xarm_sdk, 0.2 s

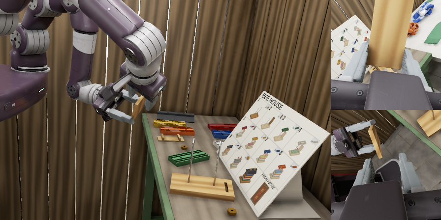R 515 -161 325, -8 74 -67, 85 -29 -43, 44. L 482 -36 247, 89 -44 -9, -40 -69 -61, 57. Base. Camera 625 -938 555, -6 95 -31, 99 9 9
right.set_servo_cartesian([515.4, -160.7, 324.9, -147.3, -37.4, 49.9])
right.set_gripper_position(398)
left.set_servo_cartesian([481.8, -36.2, 247.0, -98.0, -52.1, -109.9])
left.set_gripper_position(516)
base.move(0.0, 0.0, 0.0)

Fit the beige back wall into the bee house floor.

right.set_servo_cartesian([514.5, -145.5, 326.0, -148.2, -37.7, 57.5])
left.set_servo_cartesian([481.7, -36.3, 247.0, -97.9, -52.1, -110.0])
left.set_gripper_position(429)
